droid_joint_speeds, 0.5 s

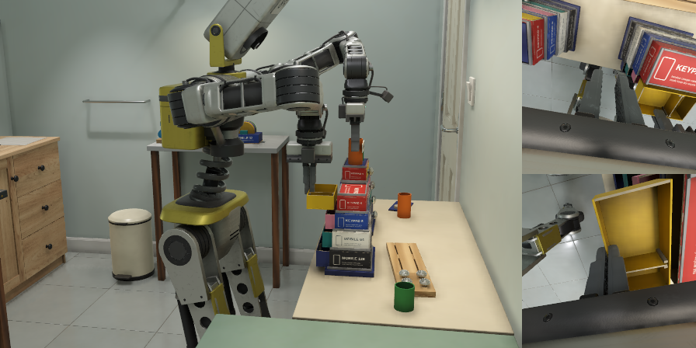R joints 101 18 -104 126 92 -75 6, 273 -20 192, 0 0 -100, 98 19 0, 1. L joints 121 41 -111 122 110 -79 85, 352 136 280, 1 0 -100, 19 -98 0, 17. Torso joints 468. Base. Camera 733 -1475 577, -37 90 -22, 93 37 -2

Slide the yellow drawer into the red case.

[0.01, 0.00, -0.03, -0.09, 0.01, 0.03, -0.10, 1.00, 0.00, 0.00, 0.00, 0.00, 0.00, 0.00, 0.00, 0.85, 0.001, 0.000, 0.000, 0.000]
